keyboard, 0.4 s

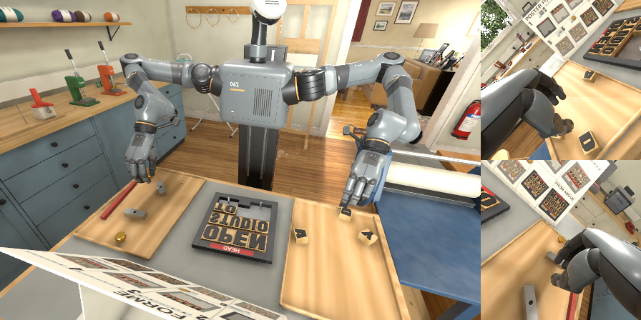R -285 426 547, 0 100 0, -21 0 -98, 18, tips 17 30 123, 25 64 125, 6 64 125, -13 40 67. L 326 418 462, -6 99 -9, 54 11 84, 39, tips 17 -19 123, 26 -75 125, 6 -74 124, -13 -40 66. Base. Camera 538, 1 55 84, 100 -2 0

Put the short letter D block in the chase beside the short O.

L> d29 f16 w19 i4 q2 l3 x1
